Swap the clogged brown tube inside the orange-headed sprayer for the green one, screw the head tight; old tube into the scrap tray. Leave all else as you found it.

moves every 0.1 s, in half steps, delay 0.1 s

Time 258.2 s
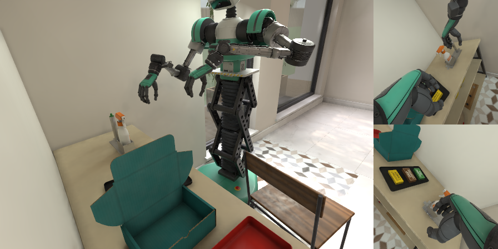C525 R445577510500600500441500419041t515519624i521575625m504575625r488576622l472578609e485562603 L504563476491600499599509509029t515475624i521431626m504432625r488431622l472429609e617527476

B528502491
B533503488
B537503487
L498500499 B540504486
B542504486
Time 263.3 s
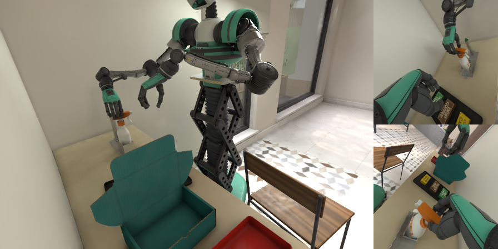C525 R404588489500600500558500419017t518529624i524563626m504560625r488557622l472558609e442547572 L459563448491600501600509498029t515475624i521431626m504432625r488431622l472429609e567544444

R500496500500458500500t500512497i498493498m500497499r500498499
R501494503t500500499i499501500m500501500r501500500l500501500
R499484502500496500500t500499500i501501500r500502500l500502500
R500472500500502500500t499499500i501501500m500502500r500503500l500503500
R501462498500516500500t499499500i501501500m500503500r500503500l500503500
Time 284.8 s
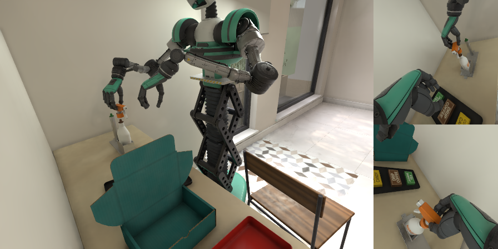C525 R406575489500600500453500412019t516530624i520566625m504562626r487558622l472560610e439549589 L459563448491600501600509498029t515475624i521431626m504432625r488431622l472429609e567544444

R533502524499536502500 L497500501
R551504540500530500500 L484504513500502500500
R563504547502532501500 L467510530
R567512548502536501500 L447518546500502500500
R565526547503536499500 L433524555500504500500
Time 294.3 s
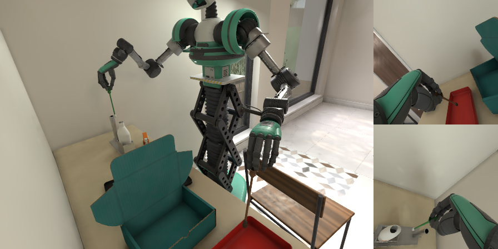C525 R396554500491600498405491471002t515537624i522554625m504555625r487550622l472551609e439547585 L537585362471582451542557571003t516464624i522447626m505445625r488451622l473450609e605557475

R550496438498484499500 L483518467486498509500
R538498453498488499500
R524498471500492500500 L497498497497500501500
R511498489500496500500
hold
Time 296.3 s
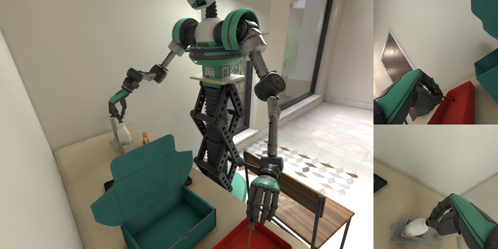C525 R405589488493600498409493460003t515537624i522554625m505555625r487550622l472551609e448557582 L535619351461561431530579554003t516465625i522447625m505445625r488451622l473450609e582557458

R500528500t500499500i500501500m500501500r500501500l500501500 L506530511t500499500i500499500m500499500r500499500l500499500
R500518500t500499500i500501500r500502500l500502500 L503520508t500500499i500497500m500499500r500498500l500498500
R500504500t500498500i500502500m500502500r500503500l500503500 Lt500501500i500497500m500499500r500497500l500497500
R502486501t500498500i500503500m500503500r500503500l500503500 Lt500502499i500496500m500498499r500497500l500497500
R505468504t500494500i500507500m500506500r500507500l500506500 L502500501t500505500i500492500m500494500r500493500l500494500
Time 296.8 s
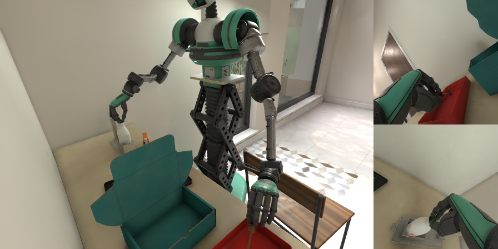C525 R405593488493600498409493460007t515535624i522557625m504557625r487552622l472554609e449558582 L536624353461562431530579554008t516466625i522445626m504443625r488449622l473447609e577558458

R521460517t500489500i500512500m500511500r500517500l500516500 L507496514t499510500i500485500m500488500r500483501l500484500
R542472534501500496500t500486500i500515500m500515500r500520500l499516501 L515492527500502500500t499508500i500488500r500485500l500485500
R564490549502498494500t500489500i499512500m500512500l500516500e507510548 L521484539499502502500r500489500l500490500
R576502558502496494500r500508500l501510500e511512558 L522474541499502502500t500501500i499499500r500496499l500495500
R576524558502496494500e519516561 L524456544497506503500
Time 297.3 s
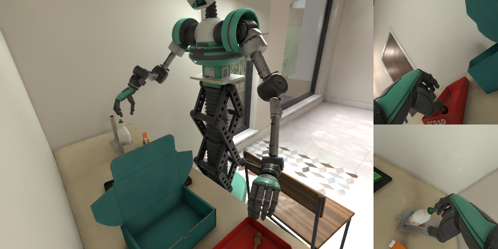C525 R415588495495600499409495459039t515520624i521574625m504574625r487573622l472574610e449559588 L539622359461562432530579554030t515476624i522430625m504431625r487431622l473431609e586559463

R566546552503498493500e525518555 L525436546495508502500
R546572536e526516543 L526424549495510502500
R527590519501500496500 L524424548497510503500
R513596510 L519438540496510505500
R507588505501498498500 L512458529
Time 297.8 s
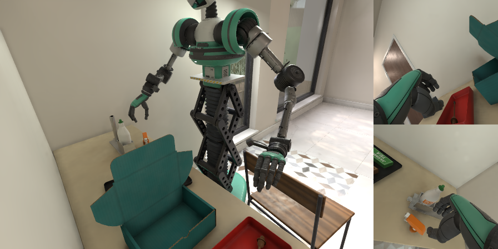C525 R427603505499600500409499458042t515518624i521575625m504575625r487575622l473578610e455563600 L546605370455559433532581549030t515476625i521431625m504431625r487431621l473429609e608553474

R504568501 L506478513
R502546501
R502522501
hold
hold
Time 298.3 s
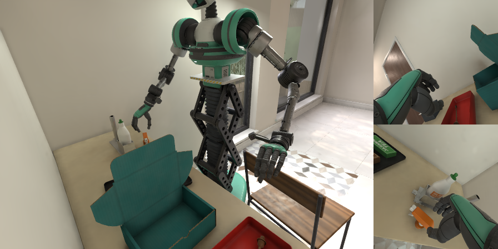C525 R428616505500600500410500457042t515518624i521575625m504575625r487575622l473578610e459565601 L547601373454558433532582548030t515476625i521431625m504431625r487431621l473429609e614550477

hold
hold
R511500483 L484494519501506498500
R523500464500502500500 L469490541501510498500
R537502446 L450482566503514497500
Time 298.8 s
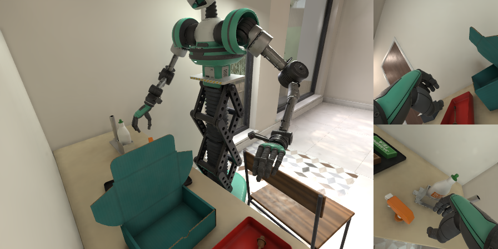C525 R429616503499600500410500457042t515518624i521575625m504575625r487575622l473578610e459565601 L545600375452558434534581547030t515476625i521431625m504431625r487431621l473429609e614550477

R542502437500504500500e514512437 L438480581504518495500
R542508437 L430476590504520495500e523488529
R535514445t500504500i500497500m500497500r500497500l500499500 L429476592503522497500e520490525
R522530466t500506500i500495500m500495500r500495500l500497500 L428474594503522497500e516492526
R510542487i500495500r500494500 L428474594504522495500e511498526
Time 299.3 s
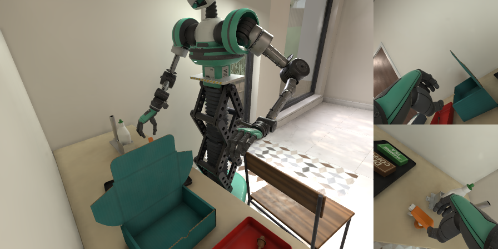C525 R439619489500600501409500459038t515520624i521573625m504574625r487574622l473577610e463568586 L529595396445561444543579543030t515476625i521431625m504431625r487431621l473429609e619549485

R503542499t500505500i500495500m500495500r500494500l500497500 L428474594506522496500e507500524
R499534502t500504500i500495500m500495500r500494500l500497500 L426474593506522496500e502506522
R499518502498500499500t500504500i500495500m500495500r500494500l500497500 L427474592504520495500e496510522
Rt500504500i500495500m500495500r500494500l500497500 L424474588504520495500e490516520
R500500500t500504500i500497500m500495500r500494500l500496500 L417476579504522495500e474530516
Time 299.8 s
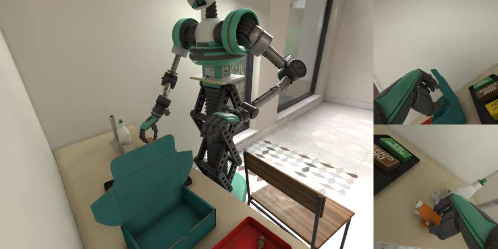C525 R439627488500600500409500459023t515527624i521566626m504566625r487564622l473572610e465569584 L510589420439566456554575538030t515476625i521431625m504431625r487431621l473429609e620550493

Rt500499500i500501500m500495500r500494500l500495500 L407476566503520497500
Rt500502500i500498500m499500500r500497500l500495500 L397478543503518497500
Rt500510497i500494498m500499499l500491500 L386480526503516497500e420562485
Rt501520494i500490497m500498498 L387482509501514496500e406560478
Rt501523492i500488496m500495498r501498499 L392484500501512496500e404550475
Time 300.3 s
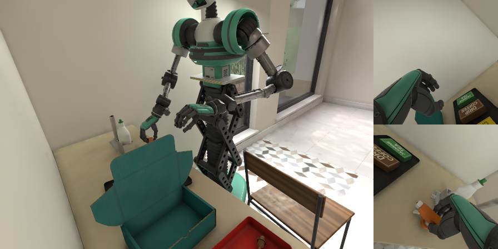C525 R439627488500600500409500459020t516528624i521564625m504563625r487559622l472563610e465569584 L485583433435569468562572531030t515476625i521431625m504431625r487431621l473429609e608562494

Rr501497499 L415488497501510496500e425532472
R500496500t501521493i499487496r501495498 L441492496e446518479
R500480500 L471496497502504501500e472508489
R500460500500498500500r500496498 Le491502494
R498438499500488500500 L501500498500500500500
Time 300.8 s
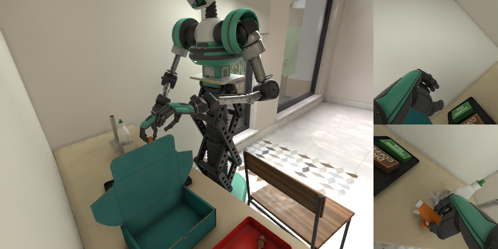C525 R439624488500600500409500459019t516530624i521564625m504562625r488559622l473560610e465569584 L468581433434571474565571527030t515476625i521431625m504431625r487431621l473429609e590570490

R496424500500476500500
R493410502500468500500
R493404502500464500500
R492398499500462500500
R492398499501462498500e452468511
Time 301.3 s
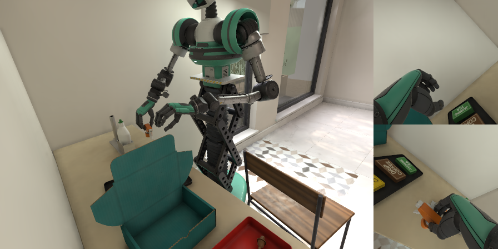C525 R438604488499600500421499439019t516530624i521564625m504562625r487559622l473560610e458565589 L469581433435571473565571527030t515476625i521431625m504431625r487431621l473429609e590570490

R492398499501462498500e450464506
R487402501500462500500
R467408502500464500500
R444418501500468500500t500521493r501497499
R418446500501480498500
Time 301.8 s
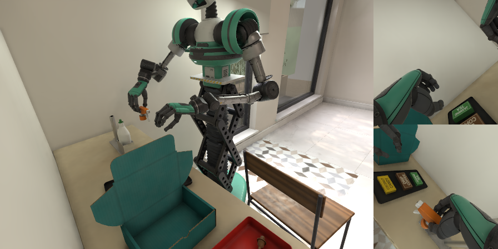C525 R433579488499600500444500417019t516530624i521564625m504562625r487559622l473560610e447556590 L469581433435571473565571527030t515476625i521431625m504431625r487431621l473429609e590570490

R401476500501490498500
R396498502
R402504502
R424504502497500501500
R448502501
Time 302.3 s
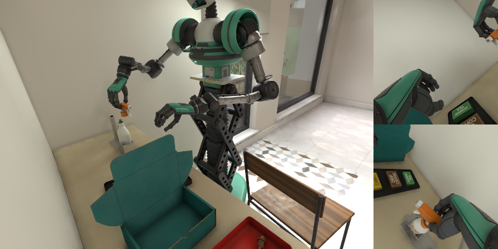C525 R410575488500600501451501413019t516530624i521564625m504562625r488559622l473560610e440549589 L469581433435571473565571527030t515476625i521431625m504431625r487431621l473429609e590570490

R474502500
L502498501
Rt499521493m501495498r500497499
hold
hold
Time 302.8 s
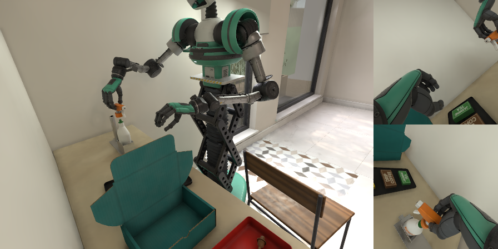C525 R405575488500600500451500413019t516530624i521564625m504562625r487559622l473560610e439548589 L469581433435571473565571527030t515476625i521431625m504431625r487431621l473429609e590570490

R495514496506500491500
R488528491512500481500
R487534490513500477500
R488530491512500481500
R493524495
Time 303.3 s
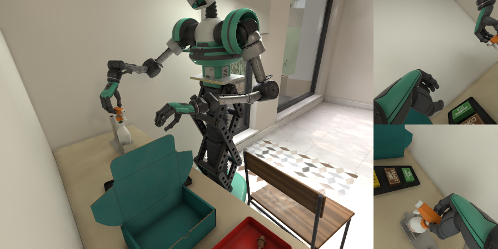C525 R403580487512599507451512413019t515530624i521564625m504562625r487559622l473560610e438547584 L469581433435571473565571527030t515476625i521431625m504431625r487431621l473429609e590570490

R499518497501498496500
R499510502496486499500
R499506502494472498500
R501504503494462498500
R505502504492460499500
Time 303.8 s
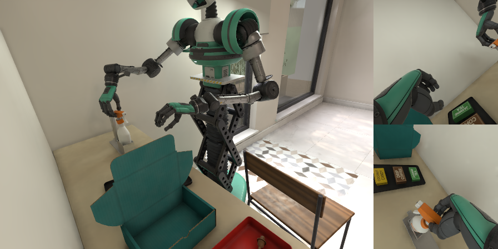C525 R403584487515599509463514408019t515530624i521564625m504562625r487559622l473560610e439546581 L469581433435571473565571527030t515476625i521431625m504431625r487431621l473429609e590570490

R509500506490462504500
R509502510486466509500
R512502509483466515500
R512506509483468515500
R507510505489474511500
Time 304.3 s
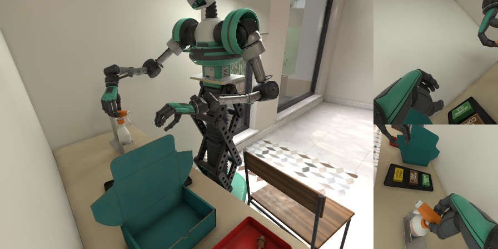C525 R404585488505600502494502400019t515530624i521564625m504562625r487559622l473560610e439547585 L469581433435571473565571527030t515476625i521431625m504431625r487431621l473429609e590570490

R502512501494480504500
hold
R500504500501496498500
hold
hold
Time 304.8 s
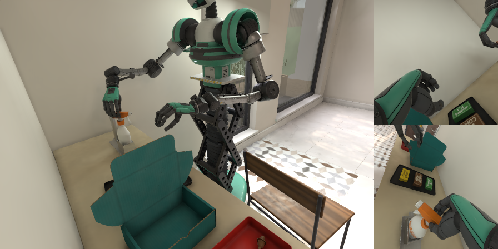C525 R405586489502600498506498400019t515530624i521564625m504562625r487559622l473560610e439548586 L469581433435571473565571527030t515476625i521431625m504431625r487431621l473429609e590570490

hold
R499506502502526501500
R499506502503554499500
R501506503503584499500
R501506503503604499500
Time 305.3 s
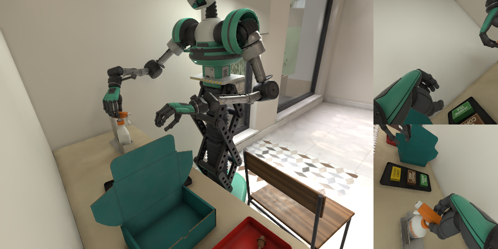C525 R405586489502600498483499401019t515530624i521564625m504562625r487560622l473560610e440549588 L469581433435571473565571527030t515476625i521431625m504431625r487431621l473429609e590570490

R502506501502616501500
R503506499502618501500
R501506498500618500500
R501506498500620500500
R501506498502620501500
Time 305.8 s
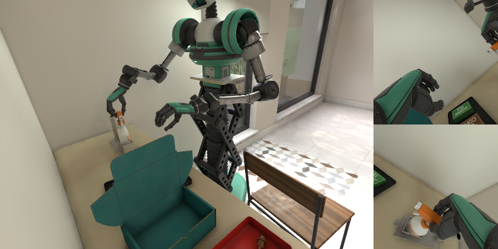C525 R405586489500600498414499449019t514529624i521564625m504562625r487561622l473560610e447557584 L469581433435571473565571527030t515476625i521431625m504431625r487431621l473429609e590570490

R501504498502620501500e535490391
R501504498502620501500
R501504498502616501500
R503504497502598501500t503521494i500489497r501495498e516448405
R503504497502576501500t502516496i500492498m500496499r501496499e498444435
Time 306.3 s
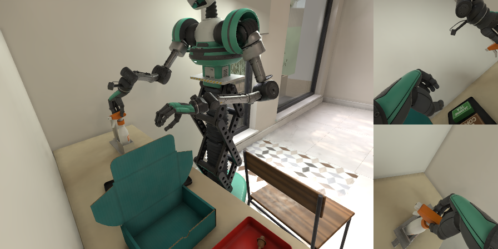C525 R405586489499600498415500553019t514529624i521563625m504563625r487561622l473560610e456554558 L469581433435571473565571527030t515476625i521431625m504431625r487431621l473429609e590570490

R500502500502544501500t501505499i500497500m500499500r500499500
R500498500t499500500i500501500m500501500r500501500l500501500
R500486496499504502500t500499500m500501500r500501500l500502500e517502485
R499476497499500502500t500499500i500502500m500502500r500502500l500503500e533512481
R501466503500486500500t500498500i499503500m500502500r500502500l500503500e519516501
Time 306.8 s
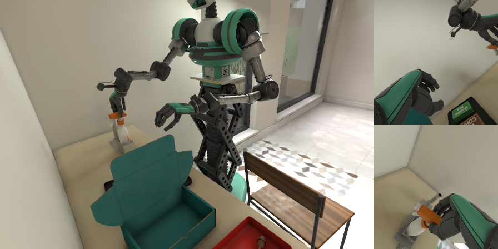C525 R405585488498600499432499573023t513527625i521565626m504564625r487563622l472561610e457546548 L469581433435571473565571527030t515476625i521431625m504431625r487431621l473429609e590570490

R500464506500466500500t500495500i500506500m500506500r500507500l500507500e487518532
R498474506499436502500t501491500i500509500m500510500r500513499l500511500e468528565
R497492503500412500500t501493500r500510499l501511500e468540586
R499502502500398500500l500509499e471540596
R502500501500394500500t501499500
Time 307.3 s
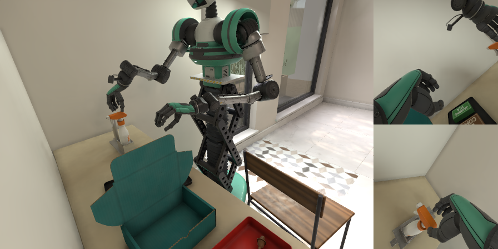C525 R404579489498600499405499532041t514519625i521575626m504574625r487575621l473574610e455553558 L469581433435571473565571527030t515476625i521431625m504431625r487431621l473429609e590570490

R502498501498394499500e481524591
R502498501498394499500l500501500
R500500500498394499500
R498500499498394499500
R497500501499396497500
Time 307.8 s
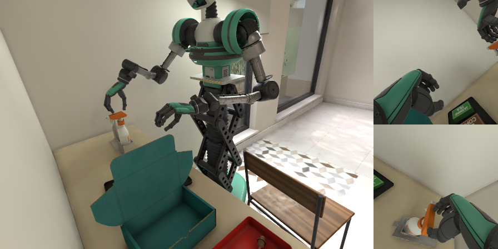C525 R405579489499600499417499444042t515518625i521575626m504575625r487576621l472578609e449557580 L469581433435571473565571527030t515476625i521431625m504431625r487431621l473429609e590570490

R497498501497396497500
R498498499497394497500
R496496499496394499500 L500500500
R496498499496394499500
R496498499497396497500
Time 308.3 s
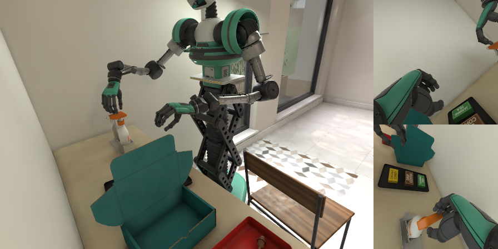C525 R405579489501600500494500400042t515518625i521575626m504575625r487576621l472578609e441550587 L469581433435571473565571527030t515476625i521431625m504431625r487431621l473429609e590570490

R499498497499396497500
R499498497498400499500t500504500i500496500m500497500r500498500l500496500
R501514498498426499500t500506500i500494500m500495500r500495500l500494500
R500530500498458499500t500506500i500494500m500495500
R499538502500482500500t500505500i500493500m500495500r500495500l500495500
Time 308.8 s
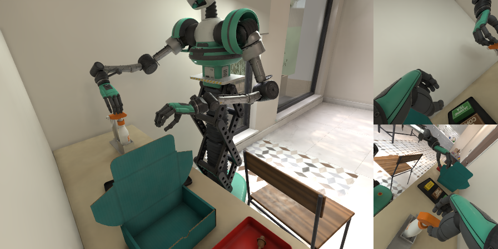C525 R405581489502600500566499425034t515522625i521571626m504571625r487572621l472573609e436538570 L469581433435571473565571527030t515476625i521431625m504431625r487431621l473429609e590570490

R499532502t500505500i500493500m500495500r500495500l500495500
R500520500t500505500i500493500m500495500r500495500l500495500
Rt500505500i500493500m500495500r500495500l500495500
Rt500500499i500499499m500495500r500495500l500495500
Rt500500499i500499499m500495500r500495500l500495500
